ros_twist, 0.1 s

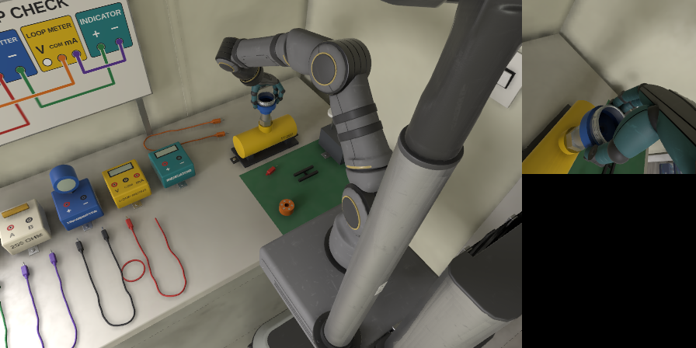R 539 -59 184, 0 2 -100, -3 -100 -2, 51, tips 12 7 104, 18 70 106, 3 70 106. Base. Camera -177 400 882, 54 -34 -77, -52 -85 0

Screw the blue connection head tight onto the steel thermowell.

twist: {linear: {x: -0.002, y: -0.002, z: -0.005}, angular: {x: 0.04, y: 0.00, z: -1.87}}
gripper: {position: 0.036}
thumb: {thumb_x: -0.008, thumb_y: -0.032, thumb_z: 0.006}
index: {index_x: -0.002, index_y: 0.013, index_z: -0.004}
middle: {middle_x: 0.002, middle_y: 0.014, middle_z: -0.001}
cmd_vel: {linear: {x: 0.000, y: 0.000}, angular: {z: 0.00}}
